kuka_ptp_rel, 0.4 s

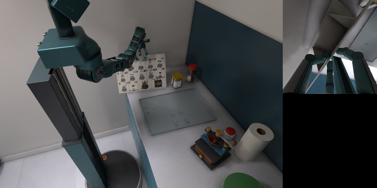R joints -56 61 57 17 -87 152, 400 515 263, 0 -9 -100, -5 -99 9, 24, tips 0 -5 149, 24 14 154, -24 14 153. Torso joints 810. Base. Camera 208 -690 991, 11 72 -68, 98 -19 -4

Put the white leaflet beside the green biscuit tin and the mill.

PTP_REL {A1 2.15, A2 -4.21, A3 14.77, A4 0.20, A5 -12.93, A6 1.36}
GRIP(3.1)
SET_index({index_x -2.7, index_y -2.0, index_z -0.9})
SET_middle({middle_x 2.6, middle_y -1.8, middle_z -1.2})
